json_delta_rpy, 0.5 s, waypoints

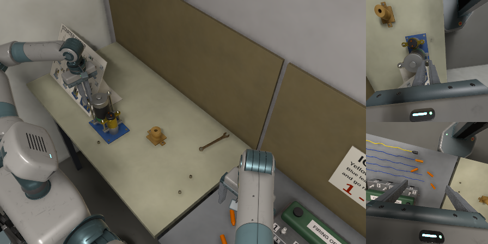R 423 -428 317, 0 0 -100, 0 100 0, 128. L 435 388 207, 0 0 -100, -100 7 0, 12. Base. Camera 11 -585 1202, 47 45 -76, 69 -72 1

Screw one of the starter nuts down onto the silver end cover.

{"right": {"position": {"x": 0.2, "y": 0.2, "z": 0.0}, "rotation": {"roll": 0.1, "pitch": 0.0, "yaw": 0.0}}, "left": {"position": {"x": 0.2, "y": -0.1, "z": -15.2}, "rotation": {"roll": 0.1, "pitch": 0.5, "yaw": -11.5}, "grip": 0.00}, "base": {"forward": 0.0, "left": -0.1, "turn_left": 0.0}}
